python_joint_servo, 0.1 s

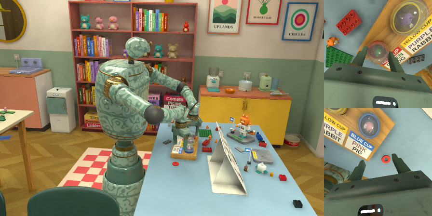R joints 83 31 -100 108 101 -93 54, 411 -108 880, 0 0 -100, 81 -59 0, 77. L joints 69 33 -87 99 97 -103 37, 439 151 841, -2 5 -100, -87 -49 0, 59. Torso joints 349. Base. Camera 684 -1468 1590, -26 91 -33, 96 28 2
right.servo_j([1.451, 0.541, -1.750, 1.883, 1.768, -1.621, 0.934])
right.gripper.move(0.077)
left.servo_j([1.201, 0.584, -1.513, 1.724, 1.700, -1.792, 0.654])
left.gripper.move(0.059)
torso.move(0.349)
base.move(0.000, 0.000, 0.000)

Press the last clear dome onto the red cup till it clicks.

right.servo_j([1.451, 0.540, -1.750, 1.881, 1.769, -1.621, 0.933])
left.servo_j([1.196, 0.582, -1.513, 1.718, 1.693, -1.786, 0.649])
left.gripper.move(0.051)
